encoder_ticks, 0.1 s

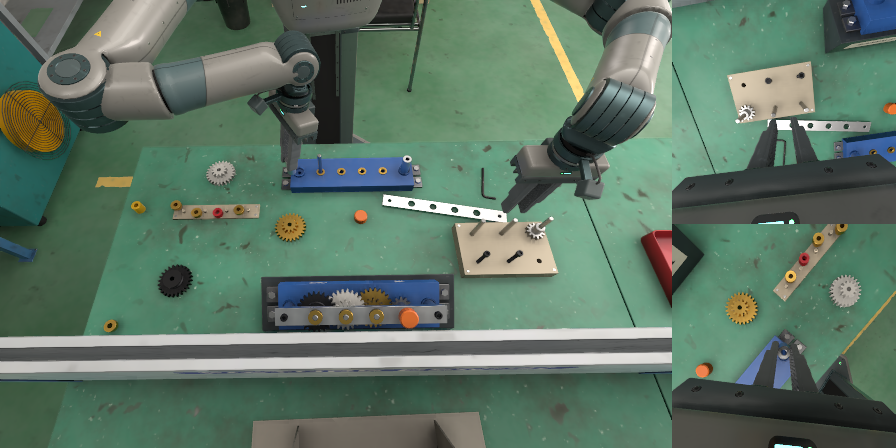R joints 85 33 -94 135 -100 100 -11, 435 -160 98, 8 -20 -98, -92 -38 0, 20. L joints 85 43 -81 88 -93 95 -145, 672 292 146, -1 -1 -100, -17 -99 1, 25. Torso joints 737. Base. Camera 933 -125 736, -44 7 -90, 18 98 -1
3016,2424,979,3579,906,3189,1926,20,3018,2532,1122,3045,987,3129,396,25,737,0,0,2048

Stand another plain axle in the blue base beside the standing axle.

3022,2388,948,3575,908,3164,1985,0,3011,2537,1110,3010,976,3108,357,25,739,0,0,2048
